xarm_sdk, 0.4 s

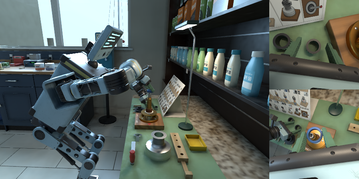R 550 -19 264, 56 33 -76, 50 -86 -1, 43. L 579 170 48, 57 -30 -76, -46 -89 1, 69. Base. Camera 480 -1055 559, -3 96 -28, 100 4 1
right.set_servo_cartesian([549.9, -19.4, 264.0, -179.1, -40.4, 29.7])
right.set_gripper_position(335)
left.set_servo_cartesian([579.3, 169.5, 48.1, 179.4, -40.2, -27.1])
left.set_gripper_position(534)
base.move(0.0, 0.0, 0.0)

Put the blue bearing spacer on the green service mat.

right.set_servo_cartesian([575.5, -98.1, 238.9, -179.2, -40.4, 28.9])
right.set_gripper_position(259)
left.set_servo_cartesian([598.5, 209.4, 81.0, 179.5, -40.3, -20.6])
left.set_gripper_position(544)
